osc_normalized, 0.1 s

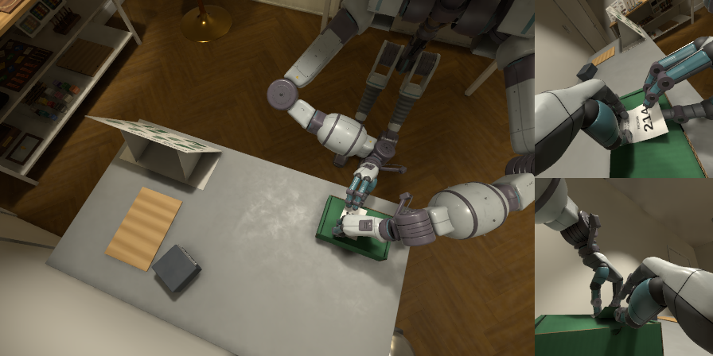R 718 -36 967, 94 -2 -34, 30 -43 85, 20, tips 23 34 153, 30 75 155, 6 75 154. L 806 -25 947, 0 0 -100, -27 96 0, 24, tips 21 -36 153, 30 -81 154, 6 -80 154. Base. Camera 1071 -174 1893, -33 -19 -93, -40 92 -5

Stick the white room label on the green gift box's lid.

[-0.052, -0.004, 0.002, 0.000, 0.000, 0.000, 0.74, -0.002, 0.012, -0.001, 0.000, 0.000, 0.000, 0.000, 0.000, 0.000, 0.000, 0.000, 0.000, 0.000, 0.000, 0.000, 0.58, 0.000, 0.000, 0.000, 0.000, 0.000, 0.000, 0.000, 0.000, 0.000, 0.000, 0.000, 0.000]
